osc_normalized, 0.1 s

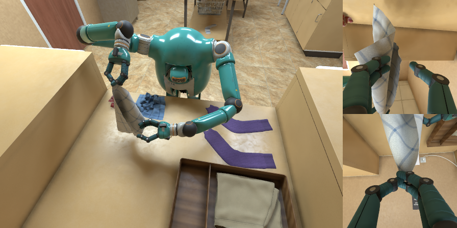R 531 -184 419, 85 0 -53, 0 100 0, 0, tips 0 0 141, 12 1 144, -12 0 143. L 573 -102 169, 14 -98 -11, 99 14 1, 41, tips 0 30 146, 12 -28 147, -12 -29 147. Base. Camera 1015 179 878, -62 -17 -77, -21 98 -5

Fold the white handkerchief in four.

[0.000, 0.000, 0.000, 0.000, 0.000, 0.000, 1.00, 0.000, 0.000, 0.000, 0.000, 0.000, 0.000, 0.000, 0.000, 0.000, 0.000, 0.000, 0.000, 0.000, 0.000, 0.000, 0.35, 0.000, 0.000, 0.000, 0.000, 0.000, 0.000, 0.000, 0.000, 0.000, 0.000, 0.000, 0.000]
